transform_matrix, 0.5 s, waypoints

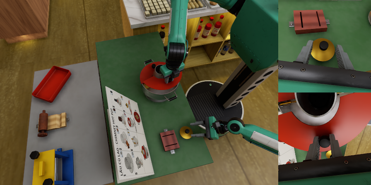R 607 26 237, 0 1 -100, -99 -13 0, 23. L 550 281 70, 74 -33 -58, -41 -91 0, 52. Base. Camera 901 445 970, -14 -47 -87, -95 32 -2
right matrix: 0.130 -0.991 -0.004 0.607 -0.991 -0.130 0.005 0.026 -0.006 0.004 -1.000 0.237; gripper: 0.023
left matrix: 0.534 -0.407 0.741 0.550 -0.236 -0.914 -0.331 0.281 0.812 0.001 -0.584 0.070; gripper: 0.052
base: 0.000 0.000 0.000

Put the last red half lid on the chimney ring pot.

right matrix: 0.077 -0.997 -0.001 0.608 -0.997 -0.077 0.006 0.027 -0.006 0.000 -1.000 0.211; gripper: 0.000
left matrix: 0.534 -0.407 0.741 0.550 -0.237 -0.914 -0.331 0.281 0.812 0.001 -0.584 0.070
